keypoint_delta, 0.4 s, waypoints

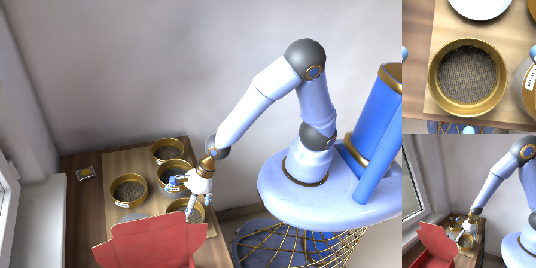R -26 897 637, -35 93 -11, 9 15 98, 142, tips 0 -82 147, 71 41 147, -71 41 147. Base. Camera 1005, 2 68 73, 100 -2 0

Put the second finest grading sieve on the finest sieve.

R477557494537524515543502508t500502500i499499500m501499500
